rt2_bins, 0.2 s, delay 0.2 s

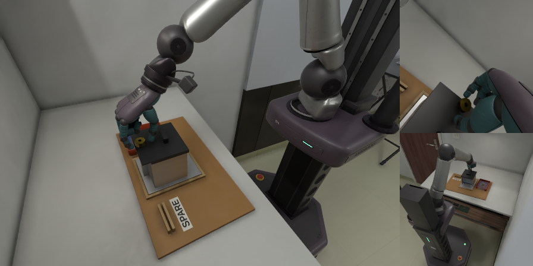R 581 -88 894, -1 -1 -100, 100 5 -1, 21, tips 15 22 124, 15 73 126, 6 44 74, -10 40 66, -21 39 59. Camera 658 313 1240, -40 -66 -63, -87 50 3

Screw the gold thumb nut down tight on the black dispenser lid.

0 128 128 128 128 128 208 198 128 128 128 128 128 128 128 128 128 128 128 128 128 128 128
